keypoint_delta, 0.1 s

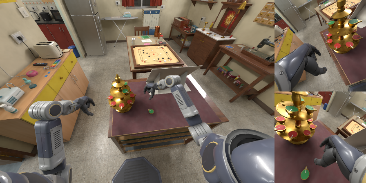R 77 538 444, -23 96 -15, -54 0 84, 32, tips 15 14 125, 15 79 125, 6 44 75, -10 40 66, -22 40 59. L -271 482 291, 26 97 4, 15 0 -99, 32, tips 15 -14 124, 15 -79 126, 7 -43 74, -10 -40 66, -22 -39 60. Base. Head -8 48. Camera 1509, 0 74 67, 100 0 0

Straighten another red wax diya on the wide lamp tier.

R466492542502498489488496489t500500500i500500500m500500500r500500500l500500500 L500500500500500495499500504t500500500i500499500m500500500r500500499l500500500 B500500500 E501500
